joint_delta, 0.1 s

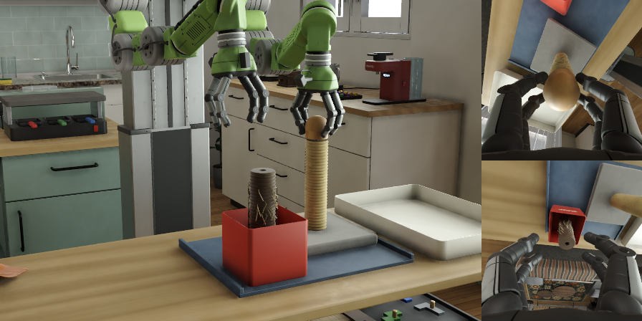R joints -4 21 65 32 126 140 36, 638 -155 336, 15 2 -99, -8 100 0, 69, tips 19 -43 147, 18 43 146, -18 42 146, -18 -43 147. L joints -13 20 53 43 113 155 148, 591 86 284, 0 0 -100, -93 -38 0, 42, tips 18 29 146, 18 -29 147, -18 -28 147, -18 29 147. Torso joints 825. Base. Camera 1865 -860 556, -85 49 -22, 50 87 -1

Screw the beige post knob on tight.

R500500500500500500500501t500500500i500501500m500500500r500500500 L499499504494507492468490t500495500i500506500m500501500r500494500 B500500500
